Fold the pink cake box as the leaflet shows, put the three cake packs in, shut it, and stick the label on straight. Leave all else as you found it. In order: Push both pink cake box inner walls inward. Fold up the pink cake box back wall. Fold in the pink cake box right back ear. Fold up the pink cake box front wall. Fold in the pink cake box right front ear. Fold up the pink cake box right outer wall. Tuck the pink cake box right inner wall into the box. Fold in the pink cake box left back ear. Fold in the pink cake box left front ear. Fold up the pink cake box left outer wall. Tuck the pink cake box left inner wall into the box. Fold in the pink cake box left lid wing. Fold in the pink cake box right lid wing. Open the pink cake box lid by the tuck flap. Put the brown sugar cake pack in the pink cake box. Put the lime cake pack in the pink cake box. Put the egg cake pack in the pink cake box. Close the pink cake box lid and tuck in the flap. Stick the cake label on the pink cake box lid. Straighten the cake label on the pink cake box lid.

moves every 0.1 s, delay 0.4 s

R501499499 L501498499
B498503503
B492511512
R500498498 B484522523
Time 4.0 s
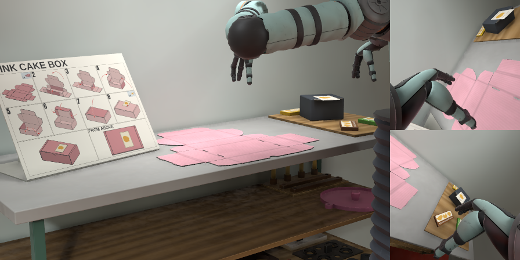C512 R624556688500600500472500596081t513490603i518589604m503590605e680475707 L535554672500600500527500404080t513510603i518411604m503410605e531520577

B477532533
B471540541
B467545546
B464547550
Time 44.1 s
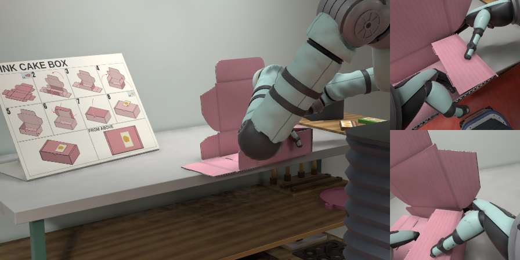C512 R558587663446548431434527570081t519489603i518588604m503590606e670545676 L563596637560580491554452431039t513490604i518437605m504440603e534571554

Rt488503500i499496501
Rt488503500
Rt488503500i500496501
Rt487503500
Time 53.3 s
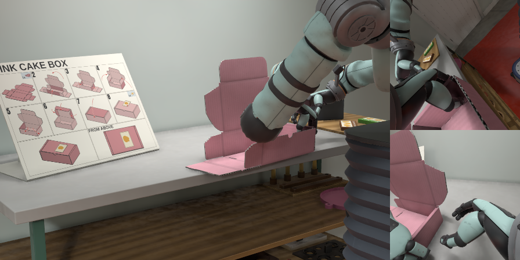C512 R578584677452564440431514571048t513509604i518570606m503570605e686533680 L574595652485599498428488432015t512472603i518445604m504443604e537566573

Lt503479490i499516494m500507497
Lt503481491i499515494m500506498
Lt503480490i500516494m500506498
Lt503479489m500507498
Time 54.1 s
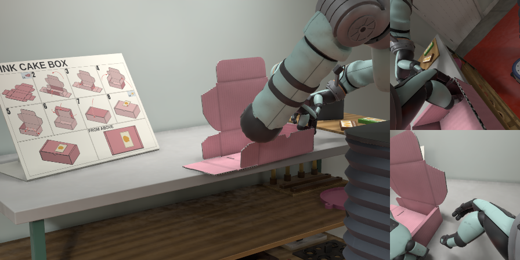C512 R578584677452564440431514571048t513509604i518570606m504570605e686533680 L574595652485599498427488432004t512466602i518449604m504448603e537566573

L500498498
L501498495500501500500
L502498492500502500500i502519492
L503498490500503500500
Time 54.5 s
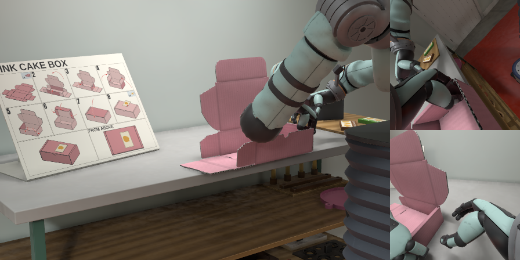C512 R578584677452564440431514571048t513509604i518570606m503570605e686533680 L574595652485599498427488432004t512466603i516450604m503448604e537566573

L504498490500503500500t504480491i503516494m501506498
Lt501493497i502506498m500501499
L500499498t500501500i501499500m500499500
Li498499500m499498500
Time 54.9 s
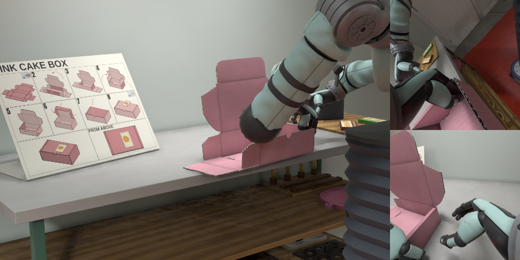C512 R578584677452564440431514571048t513509604i518570606m503570605e686533680 L575594650485599499426488434004t511466603i513450604m503449604e536566572

Lt500501500i499498500m500497500
L500498499t500501500i500498500m500497500
Lt500507500i500494500m500494501
Lt501511500i501493500
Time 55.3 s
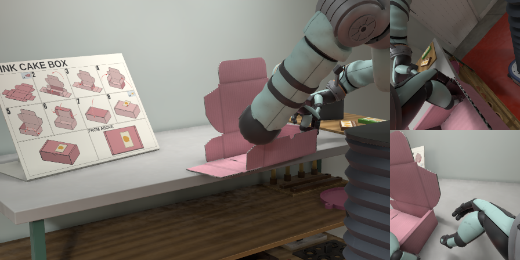C512 R578584677452564440431514571048t513509604i518570606m504570605e686533680 L575594648485599499425488435007t512468603i515448605m503448604e536567571

Lt501509501i502495500m500497501
Li502499501
R500498497 L500496499t500505501i502498501m501498501
R502495490500503502500 L500485499t500509500i501493500m500492500
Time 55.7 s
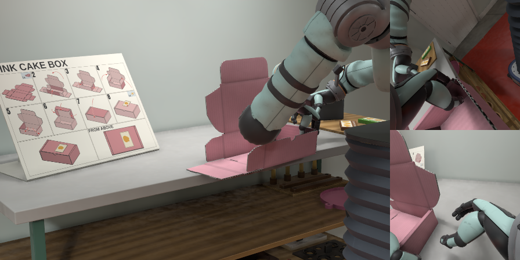C512 R578584677452564440431514571048t513509604i518570606m504570605e686533680 L575594648485599499425488435015t512472603i515444605m503444604e536567571

R504491483501506504500 L500473499t500514500i501487500m500487500
R504489480501507506500 L499468498t500517500i501483500m500483500
R502490480500507506500 L496468496500501500500t500517500i500484500m500484500e490487508
R498492479499507507500 L486473491502502498500
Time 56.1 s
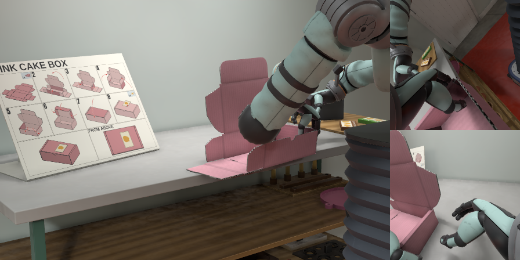C512 R578583676451563440431514571048t513509604i518570606m503570605e686533680 L575593648485599499425488435027t512480604i517440606m503441605e535566571

R493494478499506509500 L473478485503503497500
R488496478498504510500 L463486479504504496500
R486498480497503510500 L457492475504505495500e482501462
R485499481497502510500 L455495474505505494500e486501460
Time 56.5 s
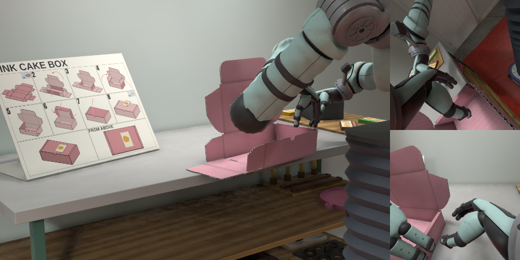C512 R579579668440559446438508578048t513509604i518570606m504570605e693542675 L574580647486599500424489436063t512498605i518422606m503423605e531561574

R486499483498502509500 L459496476504505495500e489499464
R492499489 L475497485502503498500e494498479
L492499495e498499494
L500499500500500500500e499500500
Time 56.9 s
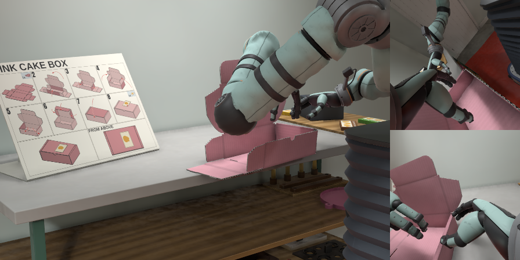C512 R573578660429548448442502582048t513509604i518570606m503570605e692557664 L557575638493599507420498441071t512503604i517419605m503419605e522559562

hold
L501499499
R500499499500499501500 L499499497
R496502498500495501500 L493499492500499500500
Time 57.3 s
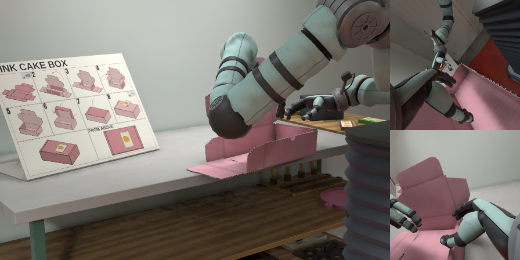C512 R570578656425543449443500582048t513509604i518570606m503570605e690564658 L548574633497599511417503444071t512503604i517419605m503419605e519559552

R492505499500490500500 L486500486500498499500
R492506501500491500500 L483501484500497499500
R495506502500494500500 L482500483500497500500
R498506501500496500500 L480500480501497500500e499499477
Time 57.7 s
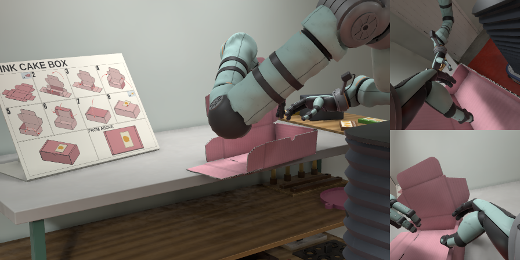C512 R570578656426542447442500581048t513509604i518570606m503570605e690564659 L547574633497599511418503443071t512503604i517419605m503419605e519559551

R501507500 L478500478501496499500e501500475
R501508499 L476500477500496499500e500498475
R501509500 L476501478500496499500
R501511501 L475501479500496500500
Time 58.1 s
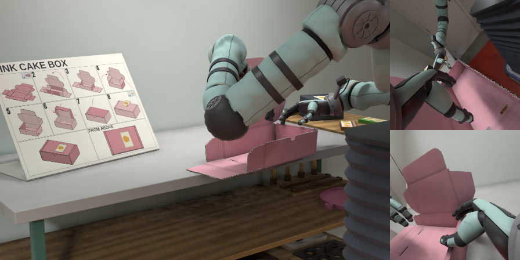C512 R566582656433542439433499574048t513509604i518570606m504569605e685556667 L539575626497599511420504440071t512503604i517419605m503419605e517558543

R501513500 L477501480500496500500
Rm495499500 L486500488
Rm494499500
Rm493498500
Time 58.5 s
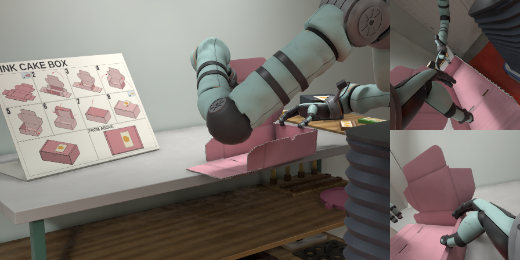C512 R566584656433541439432498573049t513509604i518570606m508570605e684556668 L528575616498599512424507435071t512503604i517419605m503419605e517557531

Rt497499500m492497500
hold
Rm491497501
R501509501t496499500m491496501 L500499502
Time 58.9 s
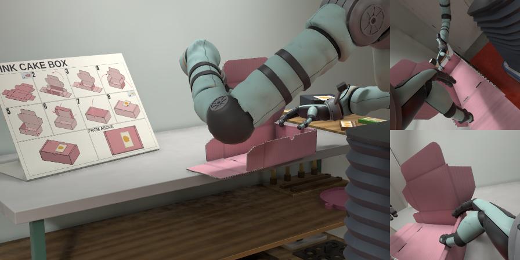C512 R566584656432542439432496573049t515509604i518570606m509571605e684556667 L523576611498599513426507433071t512503604i517419605m503419605e517555525

Rm490496501 L501499503
Rm490496500
Rm490496500 L500499502
hold
Rt497500500m490495500
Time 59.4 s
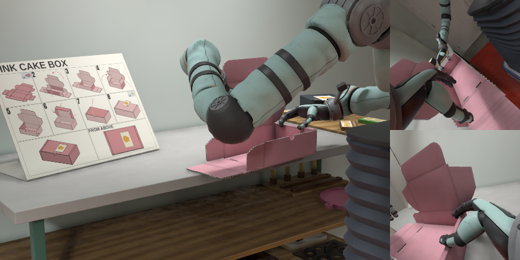C512 R566584656432542439432496573049t514509605i518569606m508571605e684556667 L523576611498599512426507433071t512503604i517419605m503419605e517555525

R502503501m490495500 L495502500
R502489500m489495500 L485506499501500499500
R497482497499501494500m490495499 L478509498501500498500e503504500
R490482491505501492500t502501500 L475510496501500499500e503504502
R487485485511501491500m501501500 L476509494502500499500
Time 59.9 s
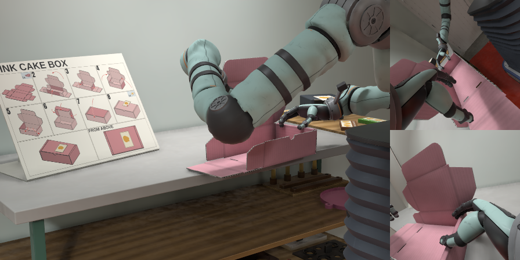C512 R566584656432542440432495573049t513508605i518569606m507570605e684556667 L523576611498599512426507433071t512503604i517419605m503419605e517555525

R486490483514501490500m506503501 L478509493
R484494484514501489500t501500500m507504501e469498502 L477510495501500499500
R483498485514501489500m506503500e465496502 L476510499502500499500
R482505485514501489500e464501497 L475511504502501499500
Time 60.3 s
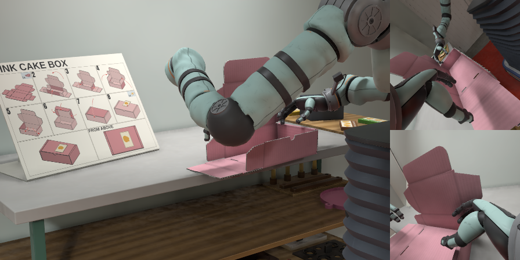C512 R564579655435549442432498574047t510508605i518569606m496566605e682556668 L514580611500599514426510433071t512503604i517419605m503419605e518557525

R481515484514501488500 L473512510503501499500
R482525484512501489500 L475511516504500499500
R485534486508501492500 L481510522504500499500
R490533490505500495500 L491508522503500499500
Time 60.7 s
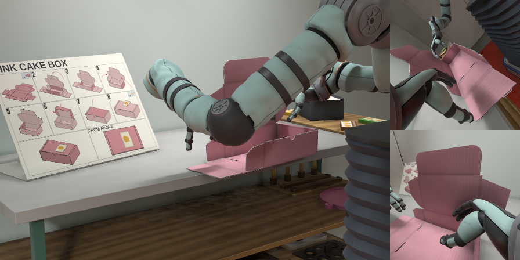C512 R558577649443567453433494574048t512509605i518569606m501569606e670557668 L505584609503599516426513434071t512503604i517419605m503419605e518557527

R496525495503500497500 L505505518
R500518498e497503495 L514502515499499500500
R502514499 L517501512
R502509500 L515501509499500499500
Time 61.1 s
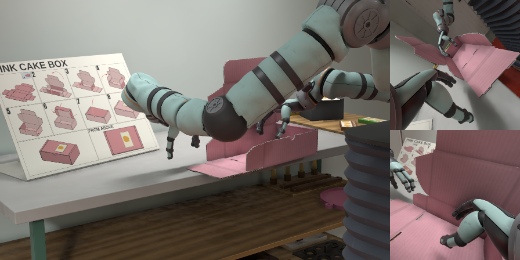C512 R549589643456584469433491573049t513509605i518569606m504570605e655560662 L492591617507597522426520436071t512503604i517419605m503419605e516557539

hold
L501500501
Rt497498500m499499500
Rt496498500m499499500
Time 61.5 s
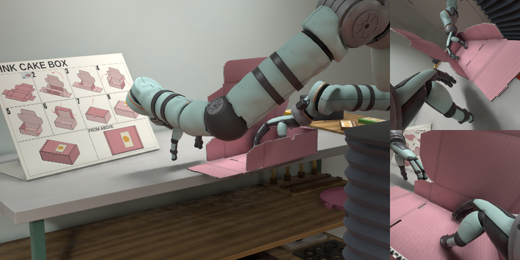C512 R547598641458586471432491573049t513509605i518569606m504570605e653562659 L495593623508597522426520435071t512503604i517419605m503419605e518558544

hold
hold
Rt495498500m498499501 L501498499
hold
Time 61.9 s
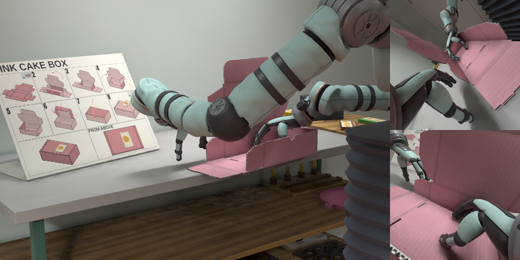C512 R548598641458586471432492573048t515510604i518569606m504570605e653562659 L498594625509597521427521435071t512503604i517419605m503419605e518559545

Rt494498500m498498501
L500499500
Rt494498500
L502499498
Rt494498500 L510498489498500501500
Rt493498500 L518498480496501501500
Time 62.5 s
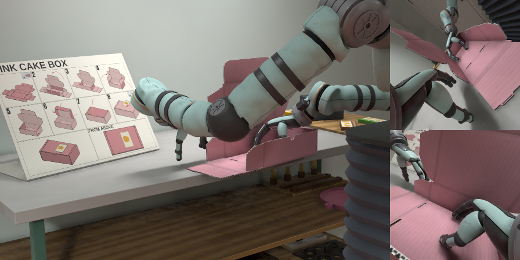C512 R548598641458586471432491573048t514509604i518569606m503570605e653562659 L498594624509597521427521435071t512503604i517419605m503419605e518559545

L524498478496501502500e507506475
L528497483495500504500i501500500e508507477
R501506500m499499500 L530495494496499508500e507506484
L530494505497499512500e506505493
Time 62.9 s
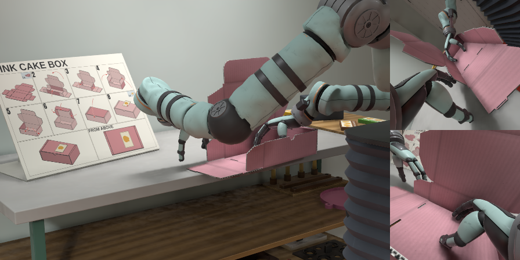C512 R547598641458586471432491573048t514509604i518569606m503570605e653562659 L500593622508598520427519435071t512503604i517419605m503419605e518559542

Rt493498500 L527493515496499513500e502503507
L524493523495499512500e498501520
Rt492498499 L518494529495499510500
Rt492497499 L512496530495499507500
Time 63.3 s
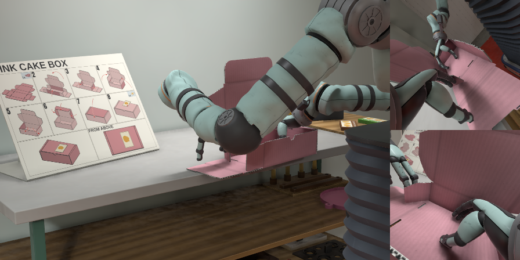C512 R547598641458586471432491573048t514509605i518569606m503570605e653563659 L512592615497599513426507433070t512503604i518419605m503420605e522562531

L506497519497499503500m500498500
Rm500499500 L502497502
L502495479498500498500m500498500
L500494461498500496500
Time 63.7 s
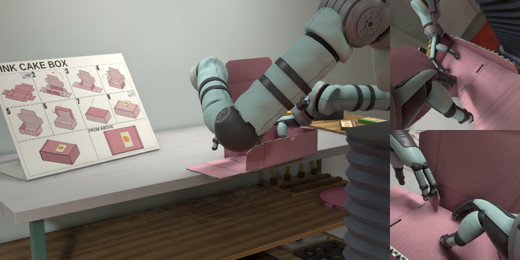C512 R547598641458586471432492573048t514509605i518569606m503570605e653562660 L521590626480598505427489432070t512503604i518419605m503420605e521563539

Rt491498499 L490495455502501497500e503497456
L481498454506501499500e511500451
L483501452508501502500m500501500e518502447
R501506500t491497500 L490503450509501504500e527504446
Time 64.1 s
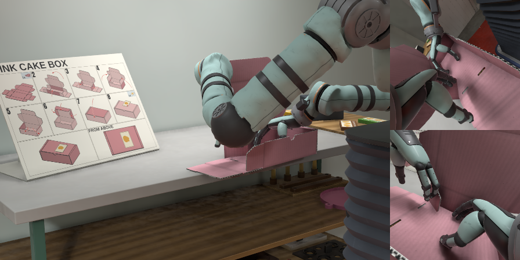C512 R547598641458586471432491573048t514509604i518569606m503570605e653563659 L522589622480598502428486432071t512503604i518419605m504419605e520561540

Rt490497500 L501504451508501504500e535504448
L512505454507501502500e539503453
L523505469504501499500
Rt490497499 L529504489501501497500
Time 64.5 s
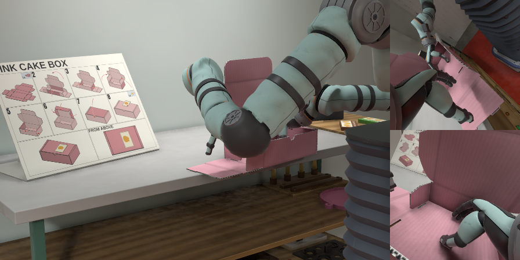C512 R547598641458586471433491573048t514509604i518569606m503570605e653563659 L516588602479597512427493432071t512503604i518419605m504419605e524561519

L519501512497500498500
L504499530494499500500
Rt490496499 L491497534493499502500e470500536
L486495531493499502500e472498536
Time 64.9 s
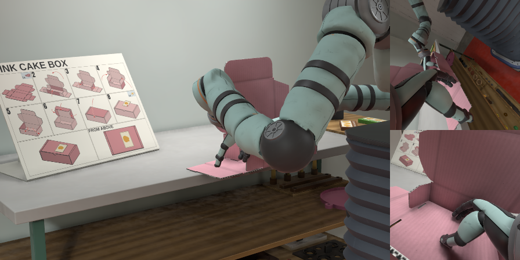C512 R547598641458586471432492573048t513510605i518569606m503570605e653562659 L523591586479595521426499433071t512503604i518419605m504419605e539562499

L492496530493499498500e474496537
Rt489496499 L501497532492499494500m499499500e476495539
L510498530491499492500e480495540
L518498527490500491500e486496537
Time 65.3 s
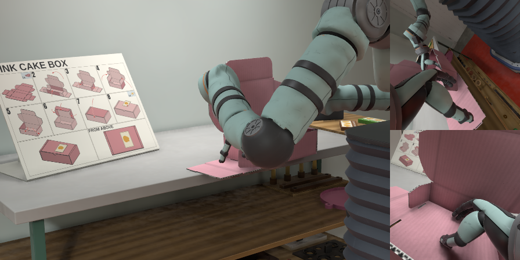C512 R547598641458586471432492573048t513509605i518569606m503570605e653562659 L523591597477597513427492432070t512503604i518419605m504420605e532563508

L525498521493500493500
L527499515496500496500
L518499507
hold
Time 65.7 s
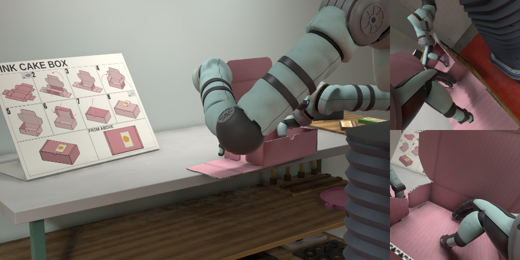C512 R547598641458586471433492573048t513509605i518569606m503570605e653562659 L524590609485599501427489432070t512503604i518419605m503420605e522561525

L502499500
hold
hold
Rt488496499 L486498489505500506500
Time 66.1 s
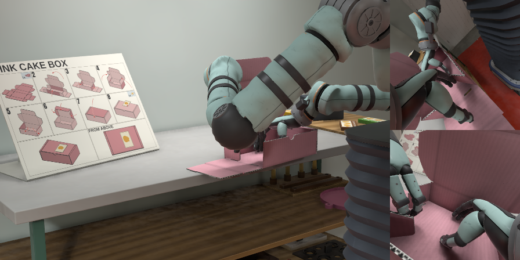C512 R547598641458586471433492573048t513509605i518569606m503570605e653562659 L534590615492599493426489433071t512503604i518420606m503419605e520561535

L475498477509500512500e509502466
Rm500500501 L481499471511500514500e517507459
L492501470511499514500e525510457
L500504469511499514500e534511456
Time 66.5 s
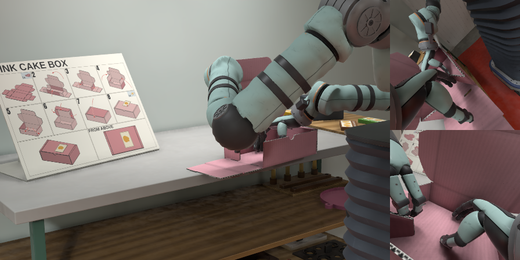C512 R547598641458586471433492573048t513509605i518569606m503569605e653562659 L533590615491599494426489433071t512503604i518419606m503419605e520561535

Rt488496498 L505505469511499514500e543511456
Rm500501500 L508507470510499514500e552510458
Rt488496498 L510510472511499514500e559508461
L509515476511499514500e565505466
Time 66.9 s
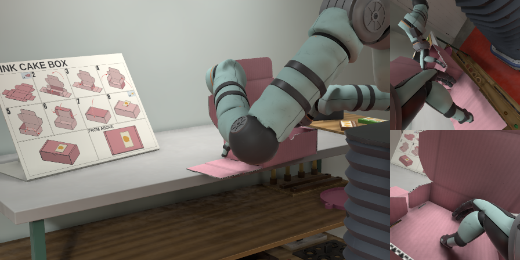C512 R547598641458586471432492573048t513509605i518569606m503569605e653563659 L525590603470595511430486430071t512503604i518419605m503419605e527563517

L507522482511499514500e564502475
L501527493510499512500e551503489
L495528505509500509500e530507503
Rt488495499 L488516516506500505500
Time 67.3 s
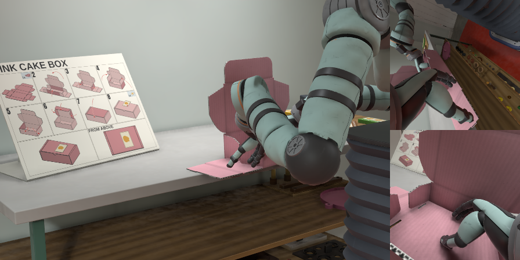C512 R547598641458586471433492573048t513509604i518569606m504570605e653562659 L528595590452583527434485427071t512503604i518419605m503419605e550567498

L484501521502501501500
L489485516502503498500
L495475509503505495500
Rt488494499 L499476509502507491500m498500500
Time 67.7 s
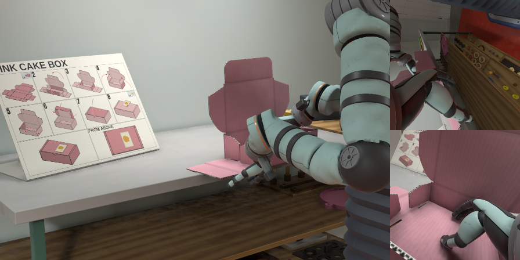C512 R547598641458586471433492573048t513509604i518569606m504570605e653562659 L527605589439570537437486424071t512503604i518419605m503419605e571569492

Rt488493499 L500481511500508487500e462491505
Rt488492499 L500488513498507484500
Rt488491499 L500494515496506483500
Rt488490499m500499500 L500495515494505483500m497499500
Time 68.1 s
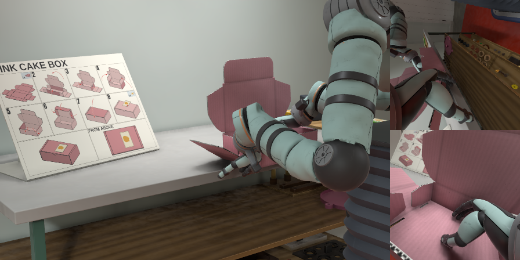C512 R547598641458586471433492573046t513511604i518569606m504571605e653562659 L523599595445571543432491428071t512503604i518419605m506419605e561570495

L501495515493504483500
Rt489489499m500499501 L501495514493503483500
Rt489489498m500499500 L501495515493503483500
L499493516491502484500
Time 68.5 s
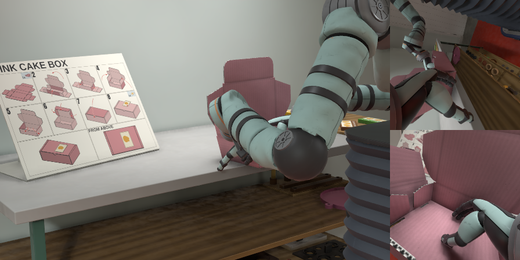C512 R547598641458586471432492573046t512512604i518569606m504571605e653562659 L523596600467583545424504436070t512503604i518419605m504420605e545566499

Rt489489498 L497490516490502486500
Rt489489498 L496483514492501490500m500498499
Rm499499500 L496476511495500493500m500496499
L497474508496500496500m500494499e486488512
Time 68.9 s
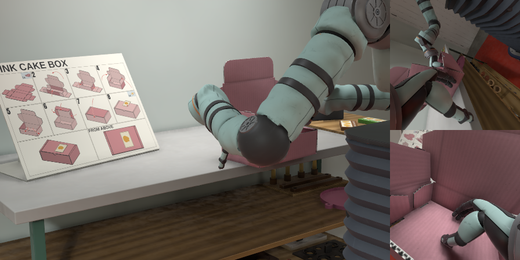C512 R547598641458586471432492573046t512511604i518569606m504570606e653562660 L524595606492593535423517438070t512503604i518419605m502420606e531562508

Rt494492500 L499473507497500498500m500492499
Rt499502501i500496500m500498500 L502474508497500500500
Rt501509500i500492499m500496499 L506478510495499502500m501494500
Rt500512499i500491499m500495499 L512489514492499506500m501495500
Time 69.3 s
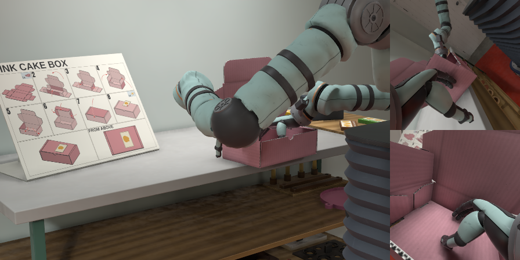C512 R547598641458586471432492573047t512510604i518569606m504570605e653562660 L522587611506597525425521437069t512503604i518419605m503424605e520556518

Rt499508500i500497500m500496500 L517501516490499510500
Rt499504500i500502500m499498500 L517511515490498512500
Rt498498500i500504500m499499501 L515515513490498511500m500498500
Rt498496500i500504500m499500501 L509509508494499507500i499496499m500502500
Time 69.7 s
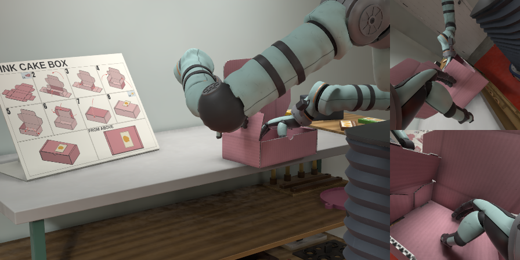C512 R547598641458586471432492573044t514512604i517566605m504570605e653562659 L523578614505598519425517435071t512503604i518419605m503419605e514549523

Rt498495500i500503500 Li499497499m500504500
Ri500503500m499501501 L501500500i499497499
Rt497495500
Rt497494501i500502500 L500501500t500497500i500503500m500503500
